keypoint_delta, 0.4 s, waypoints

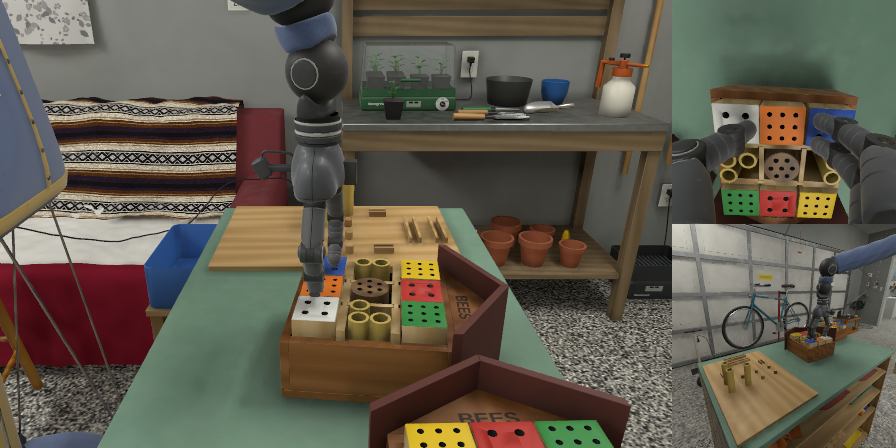R -23 344 679, 0 100 0, 11 0 99, 65, tips 0 -44 177, 15 43 178, -15 43 178. Base. Camera 1319, 0 38 92, 100 0 0

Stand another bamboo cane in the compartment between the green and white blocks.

R500486504499500496501500504t500499500i500501500m500501500 B500500500
